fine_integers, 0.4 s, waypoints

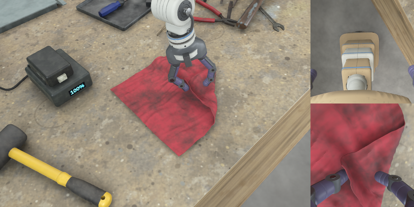R 426 -476 30, -22 3 -97, -97 13 22, 36, tips 0 -27 146, 0 25 146. L 280 -46 357, 0 0 -100, 0 -100 0, 126, tips 0 75 146, 0 -74 147. Camera 587 44 594, -6 -65 -76, -98 18 -7
42636,-47649,3049,19615,-22463,-2512,3577,0,-2695,14586,0,2542,14638,28036,-4645,35737,-31397,2,25,12610,0,7457,14601,0,-7407,14654

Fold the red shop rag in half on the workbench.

42828,-48596,3087,19656,-22488,-2387,3595,0,-2754,14665,0,2578,14646,28050,-4631,35731,-31405,2,13,12610,0,7457,14601,0,-7407,14654
